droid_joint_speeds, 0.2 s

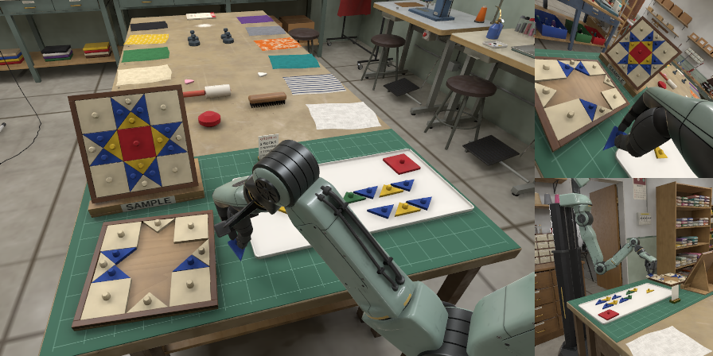R joints -11 10 122 -14 -97 16, 584 67 88, 0 -1 -100, 98 -20 0, 1, tips 18 41 149, 22 69 150, 8 54 76, -14 51 68. Torso joints 653. Base. Camera 245 339 583, 53 -57 -63, -73 -69 0

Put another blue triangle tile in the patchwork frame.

[-0.25, 0.27, -0.39, 0.29, 0.15, -0.32, 1.00, 0.005, -0.001, 0.000, 0.000, 0.000, 0.000, 0.000, 0.000, 0.000, 0.000, 0.005, 0.000, 0.000, 0.000, 0.000, 0.00]
